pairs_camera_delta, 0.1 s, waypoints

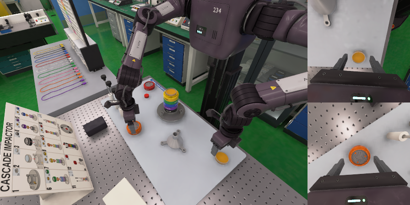R -106 104 745, 7 71 70, -15 -68 71, 92. L 276 187 610, 7 71 70, 85 -41 33, 69. Base. Camera 652, -7 -71 -70

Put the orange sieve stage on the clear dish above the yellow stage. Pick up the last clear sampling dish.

R: position x=+0 y=+0 z=+0 rotation rx=-0.3 ry=+0.0 rz=-0.1 | L: position x=+11 y=+17 z=-7 rotation rx=-0.4 ry=-0.2 rz=+0.2 | base forward=+0 left=+0 turn_left=+0.0
